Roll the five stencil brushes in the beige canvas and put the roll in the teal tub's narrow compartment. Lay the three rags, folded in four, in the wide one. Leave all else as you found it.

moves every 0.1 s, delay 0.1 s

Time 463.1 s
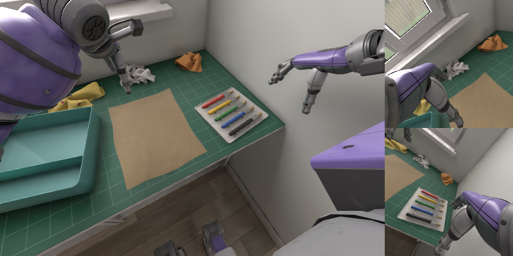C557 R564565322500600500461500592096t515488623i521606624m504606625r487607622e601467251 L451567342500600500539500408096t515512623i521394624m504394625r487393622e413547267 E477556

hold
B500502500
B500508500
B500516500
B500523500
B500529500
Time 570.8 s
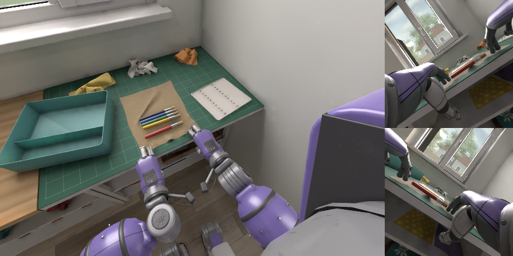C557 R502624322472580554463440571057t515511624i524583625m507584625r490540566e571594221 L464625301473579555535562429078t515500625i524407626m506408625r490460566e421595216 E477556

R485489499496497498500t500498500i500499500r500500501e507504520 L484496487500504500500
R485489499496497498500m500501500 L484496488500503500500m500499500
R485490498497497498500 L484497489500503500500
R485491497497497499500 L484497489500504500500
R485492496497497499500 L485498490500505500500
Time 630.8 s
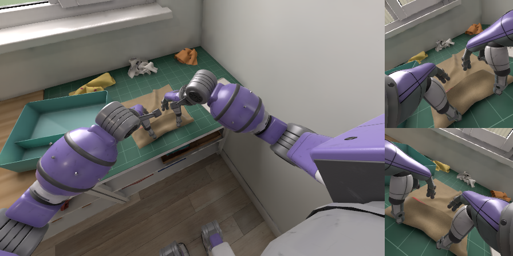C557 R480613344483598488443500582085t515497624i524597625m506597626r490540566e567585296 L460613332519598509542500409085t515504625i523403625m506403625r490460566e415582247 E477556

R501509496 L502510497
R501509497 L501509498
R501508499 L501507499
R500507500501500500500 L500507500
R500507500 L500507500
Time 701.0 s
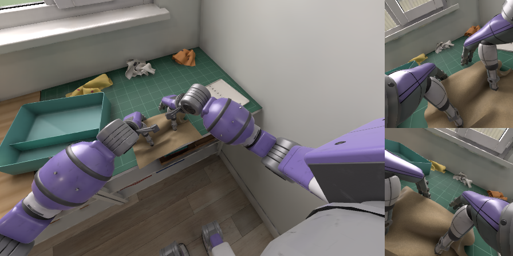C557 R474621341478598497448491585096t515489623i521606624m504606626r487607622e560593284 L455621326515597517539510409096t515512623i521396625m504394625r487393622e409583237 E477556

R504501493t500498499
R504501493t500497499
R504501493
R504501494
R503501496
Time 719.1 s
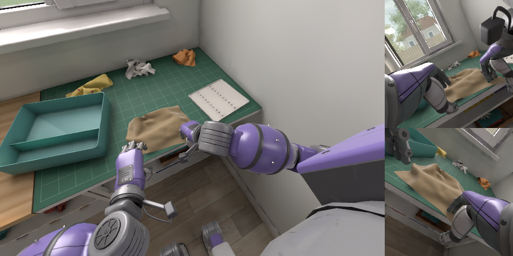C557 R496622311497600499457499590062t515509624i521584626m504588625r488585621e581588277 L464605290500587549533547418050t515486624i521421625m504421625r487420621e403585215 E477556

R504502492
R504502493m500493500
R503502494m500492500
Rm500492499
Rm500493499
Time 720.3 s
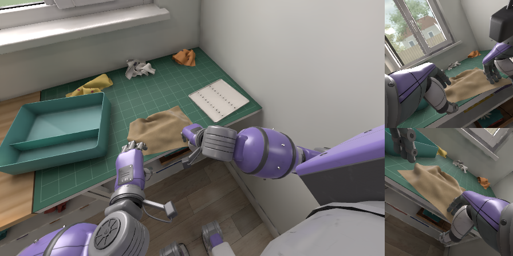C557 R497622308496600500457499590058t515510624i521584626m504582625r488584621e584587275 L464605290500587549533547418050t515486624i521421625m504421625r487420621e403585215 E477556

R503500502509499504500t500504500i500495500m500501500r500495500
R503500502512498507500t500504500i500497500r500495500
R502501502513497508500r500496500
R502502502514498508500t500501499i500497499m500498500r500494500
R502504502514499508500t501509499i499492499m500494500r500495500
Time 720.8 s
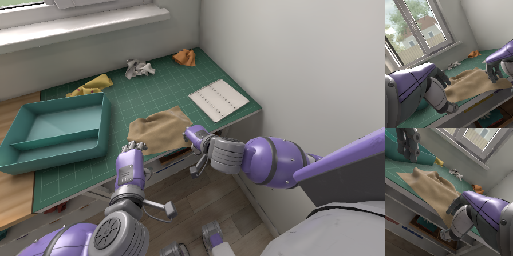C557 R498622309488598516455480587046t515518624i521575626m504582625r488576621e590585269 L464605290500587549533547418050t515486624i521421625m504421625r487420621e403585215 E477556

R502506501514499508500t500501500i499500500m500496500r500500501e512497482
R502506501513499508500i500502500m500495500r500502500
R502506501514498509500
R501506502514498509500
R501507501514499508500
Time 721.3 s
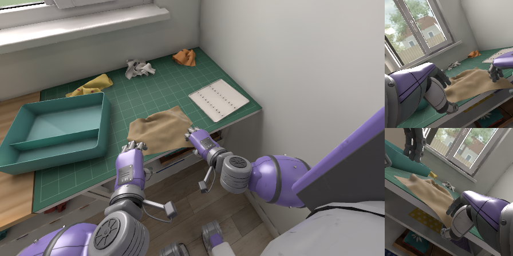C557 R498624311473588539458453578040t515520624i521574625m504575625r488574622e596584259 L464605290500587549533547418050t515486624i521421625m504421625r487420621e403585215 E477556

R500506503513499508500
R499505504512499507500
R497503508510500506500
R495501510509500505500
R496500509506500503500
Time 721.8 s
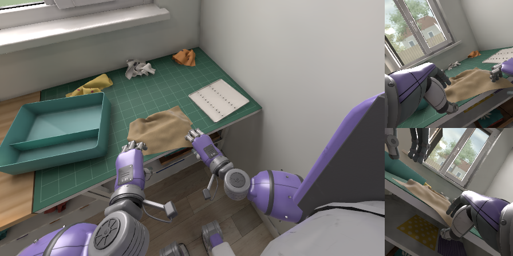C557 R497626313462574556464433564040t515519624i521574625m504574625r488575621e594587249 L464605290500587549533547418050t515486624i521421625m504421625r487420621e403585215 E477556

R497500506504500502500
hold
R499500501501500501500
hold
hold
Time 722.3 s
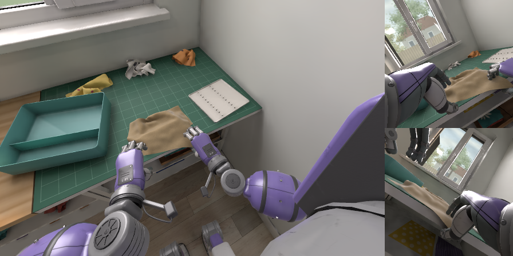C557 R496626316460568561466427560040t515519624i521574625m504574625r488575621e592589249 L464605290500587549533547418050t515486624i521421625m504421625r487420621e403585215 E477556

R500498500
R500495500
R500491501
R500489501499500499500
R499489501
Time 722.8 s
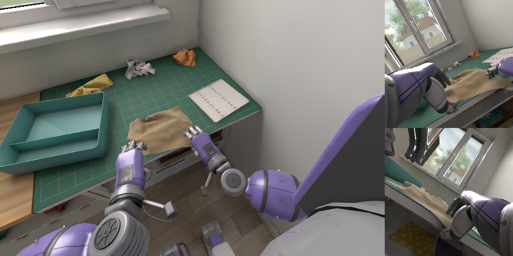C557 R496624317459568561466427559040t515519624i521574625m504574625r488575621e592588249 L464605290500587549533547418050t515486624i521421625m504421625r487420621e403585215 E477556

R499488501499500499500
R499488503e503497508
R498489504499500500500
R498492503499500500500
R499494502499500499500
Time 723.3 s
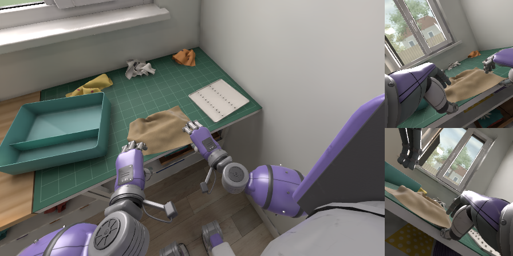C557 R495618318460570559466429561040t515519624i521574625m504574625r488575621e594587252 L464605290500587549533547418050t515486624i521421625m504421625r487420621e403585215 E477556

hold
hold
R500500500
hold
hold
R500501500t500503500i500498500m500497500r500497500
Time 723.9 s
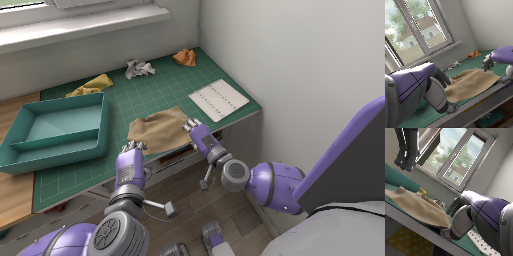C557 R495616318461571559465429562040t515519624i521574625m504574625r488575621e594587253 L464605290500587549533547418050t515486624i521421625m504421625r487420621e403585215 E477556

R500502499499500500500t500505500i500496500m500496500r500495500
R501502498m500496500
R501502498t500504500i500496500m500496500r500496500
R501502498499500499500t500504500i500496500m500496500r500496500
R501502499t500504500m500496500r500496500
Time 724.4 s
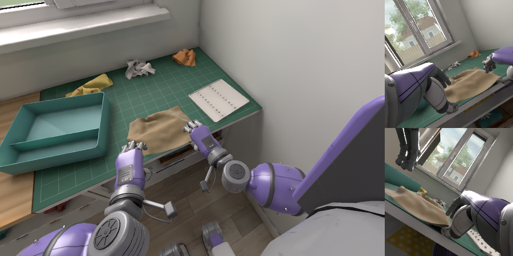C557 R495617317461571558465430562029t515525624i521569625m504569625r488569621e594587252 L464605290500587549533547418050t515486624i521421625m504421625r487420621e403585215 E477556

R501502499t500504500i500496500m500496500r500496500
R501502498499500500500t500504500i500496500m500496500r500496500
R501502498t499504500m500496500r500496500
R501502498499500499500t499504500i500496500m500496500r500496500
R501502499t500504500i500496500m500496500r500496500
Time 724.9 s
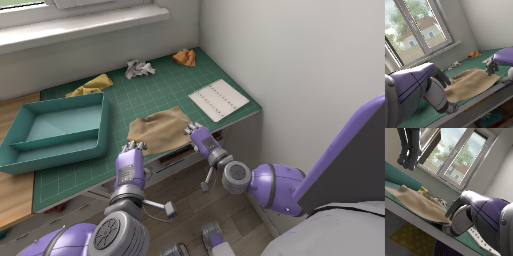C557 R496618317462573557464431563017t515531624i521564625m504563625r488562621e594586252 L464605290500587549533547418050t515486624i521421625m504421625r487420621e403585215 E477556

R501502498499500499500t500504500i500496500m500496500r500496500
R501502498t500504500i500496500m500496500r500495500
R501502498499500500500t500504500i500496500m500495500r500495500
Rt500505500i500496500m500495500r500495500
Rt500505500i500496500m500495500r500495500
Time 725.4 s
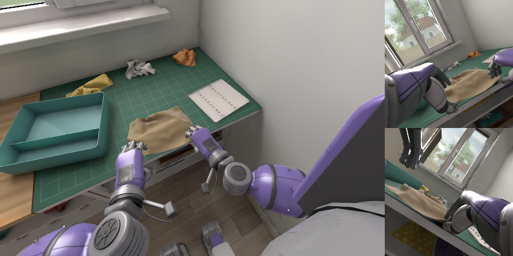C557 R496619316462574556464433565005t515537624i521557625m504556625r488555621e595586252 L464605290500587549533547418050t515486624i521421625m504421625r487420621e403585215 E477556

Rt500505500i500496500m500495500r500495500
Rt500505500i500495500m500495500r500495500
Rt500506500i500495500m500495500r500495500
Ri500494499m500495499
Rt500505499m500498499
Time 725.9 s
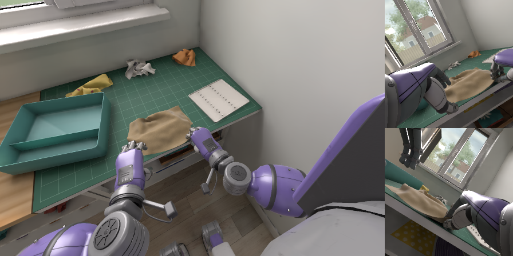C557 R496620316462574556464433565000t515540626i521553626m504550627r488548622e595586252 L464605290500587549533547418050t515486624i521421625m504421625r487420621e403585215 E477556

Rt501517494i499490496m500494497
Rt503531487i498481492m501489494
R500499500t504540481i497476489m501486493
R499496502499499499500
R499491503497498499500
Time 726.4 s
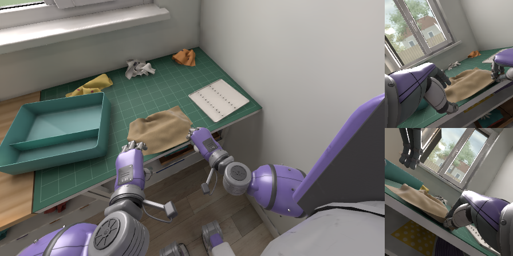C557 R496619316462574556464433565000t515542626i520552626m505550627r488547622e595586252 L464605290500587549533547418050t515486624i521421625m504421625r487420621e403585215 E477556

R498486505496497500500
R498482506495496500500
R498480507495496499500t505538481
R498480506495496499500
R497480506495496500500
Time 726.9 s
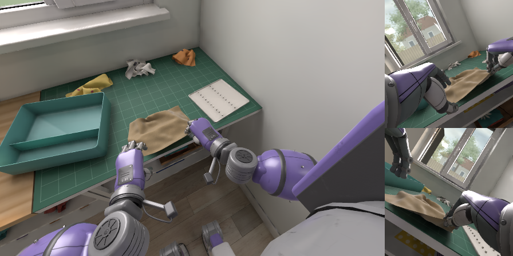C557 R495611318460579547459439567000t515542626i521551626m505550627r488547622e598581260 L464605290500587549533547418050t515486624i521421625m504421625r487420621e403585215 E477556

R497481506495496500500
R498484505496496500500
R499489503497497500500
hold
hold
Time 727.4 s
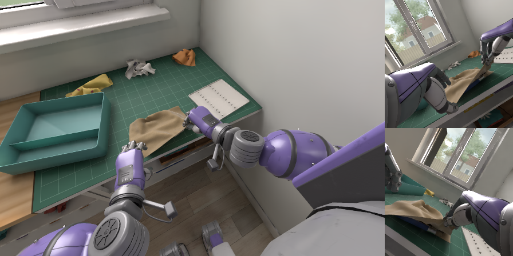C557 R494603320457582539454444569000t515543626i521551626m505550627r488547622e600575270 L464605290500587549533547418050t515486624i521421625m504421625r487420621e403585215 E477556

hold
L502503504502500501500t500496500i500503500m500503500r500503500
L505507508503500502500i500502500m500501500r500505500
L508513513505500503500t501485498i500508499m500504499
L510516517507500503500t500498500i500503500m500503500
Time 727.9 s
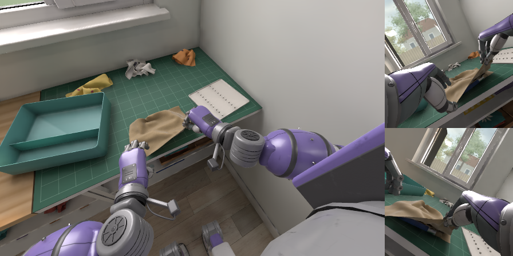C557 R494603320457582539454444569000t515543626i521551626m505550627r488547622e600574270 L465606292498585552532550419045t515482624i521423625m504422625r487424622e404586216 E477556

L511517519508500503500t500492499i500505500m500504500
L510517519508500503500t499505501i500499501m500501501
L506514519507500502500i500499500
L502510518505500502500e505502510
L498505517504500501500t500502500e501498510
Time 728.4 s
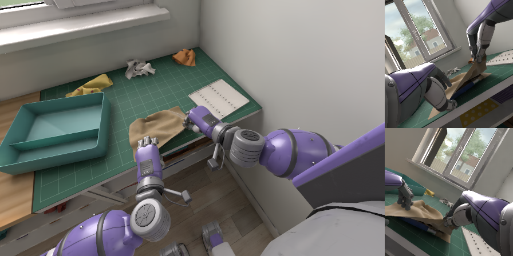C557 R494604320457582539454444569000t515543626i521551626m505550627r488547622e600574270 L469614302494578563529561427039t515479625i521426625m504425626r487425622e411591219 E477556

L495502515503500501500e498497508
L493500513
L493498511
L493497510
L493497507
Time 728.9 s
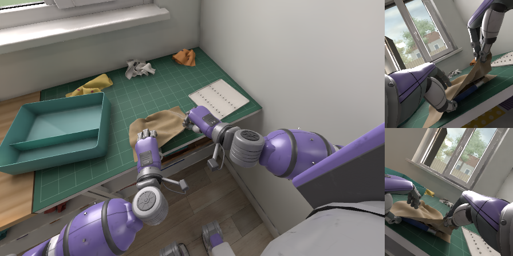C557 R494604320457582539454444569000t515543626i521551626m505550627r488547622e600574270 L467615310493575565528564429040t515481624i521426625m504425626r487425622e411590223 E477556

L491496504
L490496500
L488496497
L488496496
L488497495
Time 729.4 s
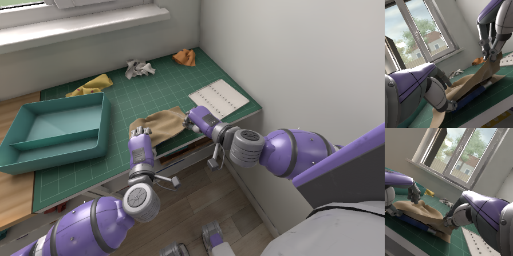C557 R494604320457582539454444569000t515543626i521551626m505550627r488547622e600574270 L461613310493576565528564429040t515481624i521426625m504425626r487425622e408587222 E477556

L488498495500500501500
L488499495500499501500e490493495
L487500495
L487500495500499501500
L487500495499499502500
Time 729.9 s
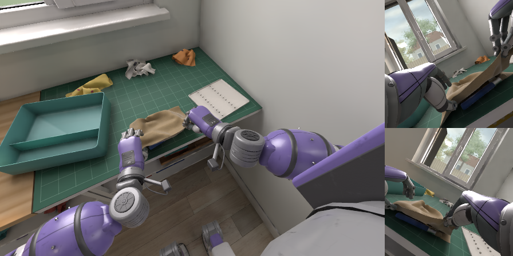C557 R494604320457582539454444569000t515543626i521551626m505550627r488547622e600574270 L455612308492576565528564429040t515481624i521426625m504425626r487425622e403584219 E477556

L490500496
L492500497
hold
hold
hold
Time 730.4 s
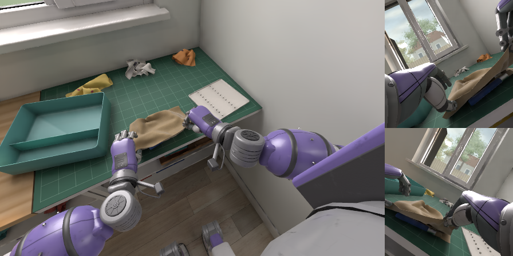C557 R494603320457582539454444569000t515543626i521551626m505550627r488547622e600574270 L451612306490576564528564429040t515481624i521426625m504425626r487425622e400582216 E477556

L500502500
L500503500
L501505500499500500500
L502506499498500499500
L502507499498500499500
L501506500498500499500
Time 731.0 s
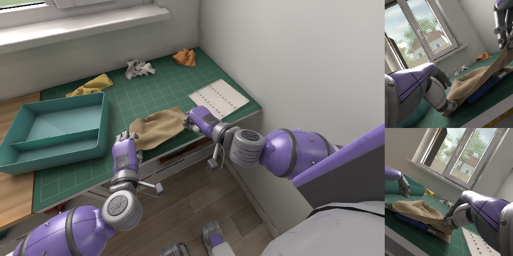C557 R494604320457582539454444569000t515543626i521551626m505550627r488547622e600574270 L451614306490577563528563428040t515481624i521426625m504425626r487425622e400582216 E477556

L500506502498500499500
L499505503497500499500
L498503504497500499500
L498502503
hold
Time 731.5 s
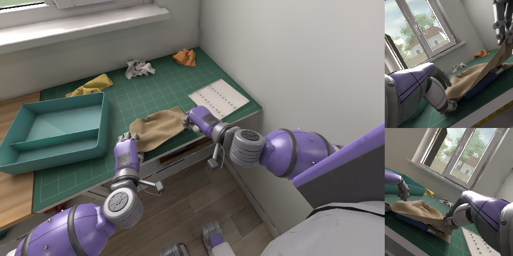C557 R494603320457582539454444569000t515543626i521551626m505550627r488547622e600574270 L451617307491580560529559425040t515481624i521426625m504425626r487425622e401583217 E477556

hold
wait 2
L500501500499500500500t500497500i500502500m500504499r500503500
L501501499499500499500t500495500i500504500m500506499r500505500
L501501498499500499500t500495500i500504500r500505500
L501502498498500499500t500495500i500504500m500505500r500505500e499498502
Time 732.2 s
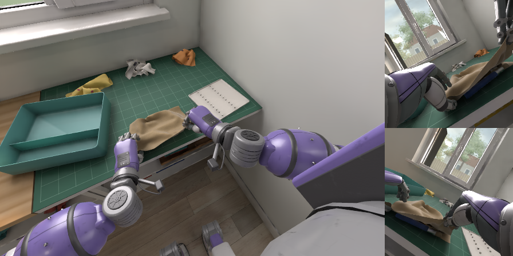C557 R494604320457582539454444569000t515543626i521551626m505550627r488547622e600574270 L451617307492581559530558424033t515477624i521429625m504430625r487429622e400582217 E477556

L500502498t500496500i500504500m500504500r500505500e499498503
L500502498499500500500t500496500i500504500m500504500r500505500
L501503498499500500500t500495500i500504500m500504500r500505500
R500499500 L501502498499500499500t500495500i500504500m500504500r500505500
L501502498498500499500t500495500i500504500m500504500r500505500
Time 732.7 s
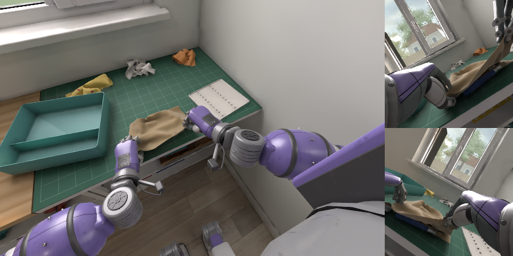C557 R494603320457582539454444569000t515543626i521551626m505550627r488547622e600574270 L452619306493582557530556423020t515471625i521435625m504436625r487436622e400582217 E477556

L500502498t500495500i500504500m500504500r500505500
L500502498499500500500t500495500i500504500m500504500r500505500
L501502498499500500500t500495500i500504500m500504500r500505500
L501502498498500499500t500495500i500505500m500505500r500505500
Lt500495500i500505500m500505500r500505500
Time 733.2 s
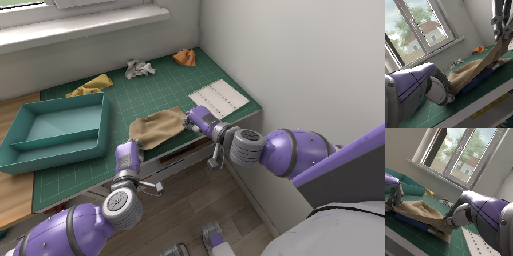C557 R494603320457582539454444569000t515543626i521551626m505550627r488547622e600574270 L452620305493583555531554422007t515463625i521441625m504442625r487444622e400582217 E477556

L500501499t500495500i500505500m500505500r500505500
Lt500494500i500505500m500505500r500505500
Lt500494500i500506500m500505500r500505500
Lt500493499i500507499m500506499
Lt500497499i500509498m500506499
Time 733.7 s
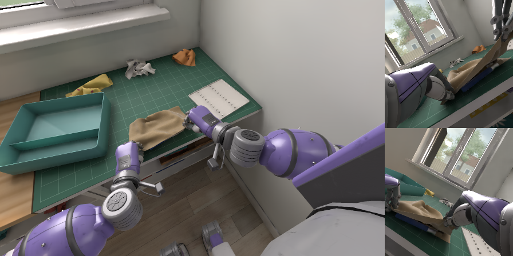C557 R494603320457582539454444569000t515543626i521551626m505550627r488547622e600574270 L452620304494584554531553421000t515460626i521445627m504448626r487452622e400582217 E477556

Lt501481494i499513496m501508497
Lt503467487i498519492m501511495
Lt504462484i497521491m501512494
Lt504462483
L500499500t505462483i499524490
